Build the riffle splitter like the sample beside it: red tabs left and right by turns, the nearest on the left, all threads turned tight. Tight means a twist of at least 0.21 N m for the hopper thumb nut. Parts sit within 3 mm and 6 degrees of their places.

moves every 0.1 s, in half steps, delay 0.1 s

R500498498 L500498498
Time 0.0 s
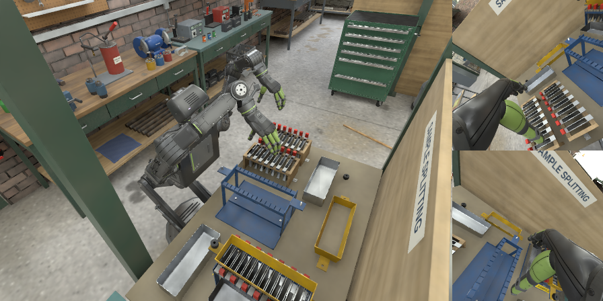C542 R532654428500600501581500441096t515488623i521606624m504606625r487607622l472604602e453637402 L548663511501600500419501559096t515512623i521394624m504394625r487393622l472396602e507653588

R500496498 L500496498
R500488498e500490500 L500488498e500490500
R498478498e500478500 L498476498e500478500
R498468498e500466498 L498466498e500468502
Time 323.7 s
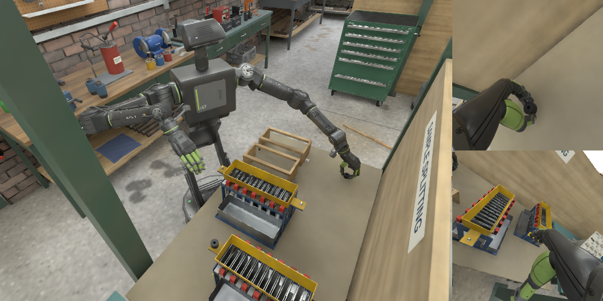C542 R460673426500600500572500431096t515478617i521616618m504617619r488617615l472614595e366638452 L651749472500600499419501559021t514473624i524437625m506437625r491460558l479460553e591679549

L484388501502502500500t502488497i499508498r499499499
L463386497502506500500t502486497m499506498l500499499
L435398492500512500500t502484496i499509497m499507498
L410418488500518500500t502483496r500499499l500499499
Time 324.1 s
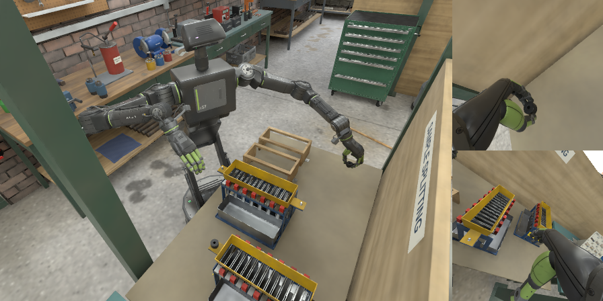C542 R460673426500600500572500431096t515478617i521616618m504617619r488617615l472614595e366638452 L647727472501600499420501560021t515473624i524437625m506437625r490459557l478459552e595669557

L394438488500522502500i498510497
L385448485500522502500r500498499
L383452483500522502500
L381452484500524502500e504486497
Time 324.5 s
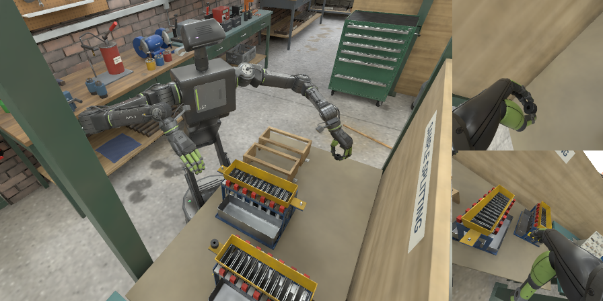C542 R460673426500600500572500431096t515478617i521616618m504617619r488617615l472614595e367638452 L626712469501600499430501571020t515473624i524437625m506437625r490458556l478458551e597664563

L381452486500524500500
L381454486500522500500
L381458484500522502500
L381460482500524502500
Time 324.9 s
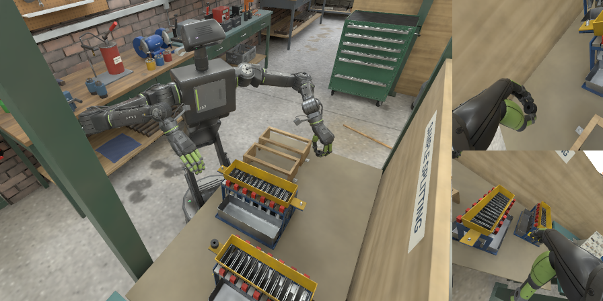C542 R460673426500600500572500431096t515478617i521616618m504617619r488617615l472614595e367638452 L600702466502600499443502582020t515473624i524437626m506437625r490457556l478458551e597663562

L379464482500524502500
L379468484500524502500
L379472484500524500500e494508436
L377476487500524500500
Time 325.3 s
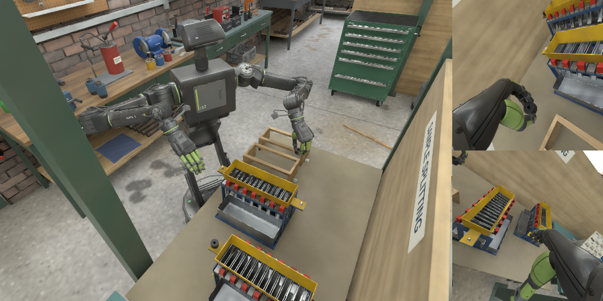C542 R460673426500600500572500431096t515478617i521616618m504617619r488617615l472614595e367638452 L574694462501600499459501591020t515473624i524437626m506437625r490457556l478458551e597665552

L375480487500524502500
L377484485500524502500
L377488485500524500500
L377492485500524500500t502487496i498509497m500505498
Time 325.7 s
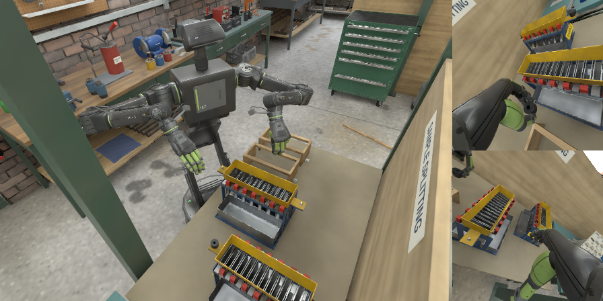C542 R459673426500600500572500431096t515478617i521616618m504617619r488617615l472614595e367638452 L547690458501600499476501597020t515473624i524437626m506437625r490457556l478458551e592667534

L377496485500524500500t501489497i499508497m501504498e452504407
L377498487500524502500
L377498487500524502500
L377498487500524500500i499507498
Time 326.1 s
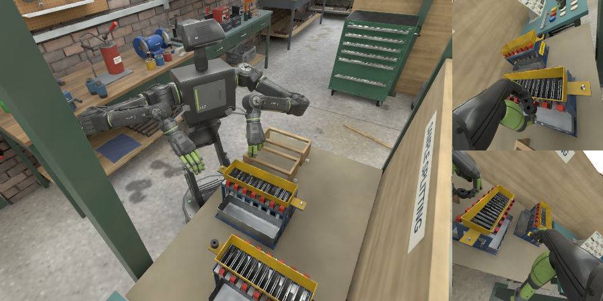C542 R459673426500600500572500431096t515478617i521616618m504617619r488617615l472614595e367638452 L519690454501600499494501600021t514473624i524438625m506437625r490457556l478458551e581669513

L384498487498524500500
L396500489498520500500
L428510493500514502500t502487497i498508498
L465524498500508502500t502488497i498507498
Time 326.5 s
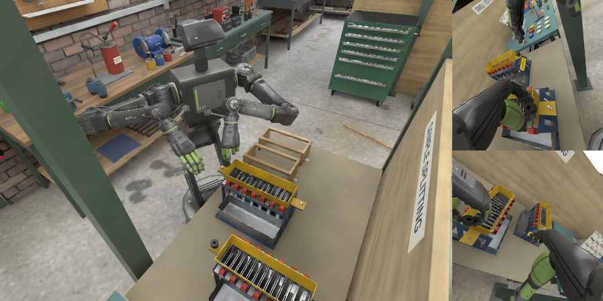C542 R459673426500600500572500431096t515478617i521616618m504617619r488617615l472614595e367638452 L494690451501600499511501599021t514473624i524438625m507437625r490457556l478458551e565669497

L493530503
L503520504e503506506
L503510504
Lm499504499
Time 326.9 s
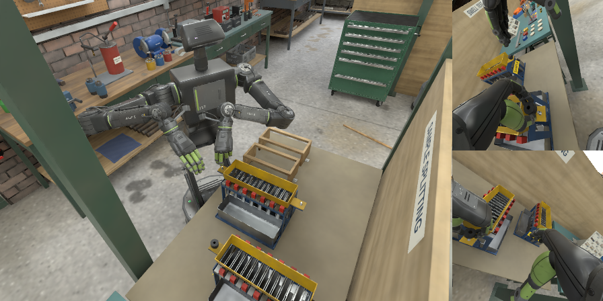C542 R459673426500600500572500431096t515478617i521616618m504617619r488617615l472614595e367638451 L489696450500600499515501599021t514473624i524438625m507437625r490457556l478458551e563672496

hold
hold
hold
hold
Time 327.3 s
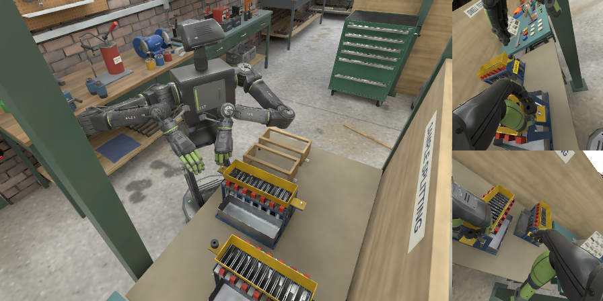C542 R459673426500600500572500431096t515478617i521616618m504617619r488617615l472614595e367638452 L489696450500600499515501599021t514473624i524438625m506437625r490457556l478458551e563672496

hold
L505498503
hold
L503498504
hold
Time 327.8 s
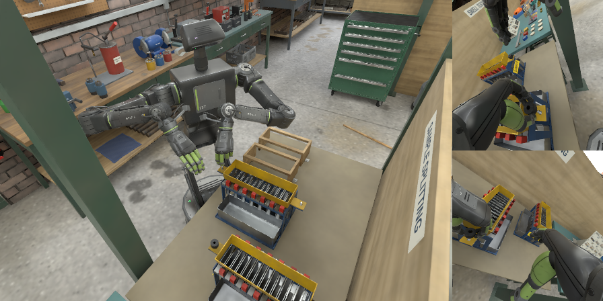C542 R459673426500600500572500431096t515478617i521616618m504617619r488617615l472614595e367638452 L489696451500600499515501599021t514473624i524438625m506437625r490457556l478458551e563672496

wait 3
Lt503489497
hold
hold
L501510506
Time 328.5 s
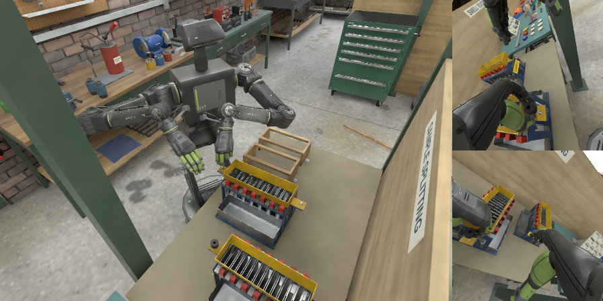C542 R459673426500600500572500431096t515478617i521616618m504617619r488617615l472614595e367638452 L490696451500600499515501599021t515473624i524438625m506437625r490457556l478458551e563672497

L501520506
L501522506
L501516504
L500510502
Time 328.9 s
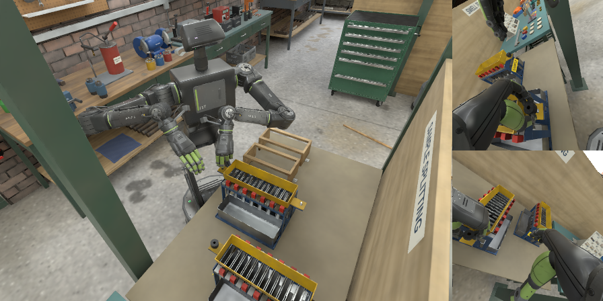C542 R459673426500600500572500431096t515478617i521616618m504617619r488617615l472614595e367638452 L490700451500600499515501599021t515474624i524438625m506437625r490457556l478458551e564674498

L500508502
L501506504
L501506504
L500506502t501489498
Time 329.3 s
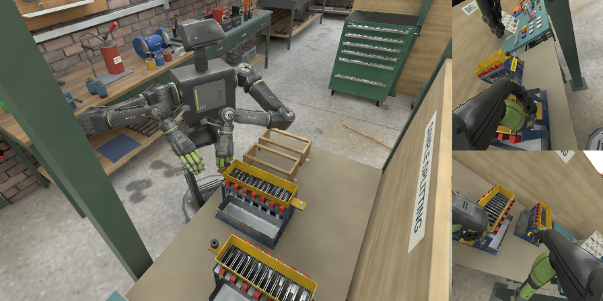C542 R459673426500600500572500431096t515478617i521616618m504617619r488617615l472614595e367638452 L489702451500600499515501599021t515474624i524438625m506437625r490457556l478458551e564676498

L500506502
Lt501487497i499509497m500504498
Lt501489497i499508497
hold
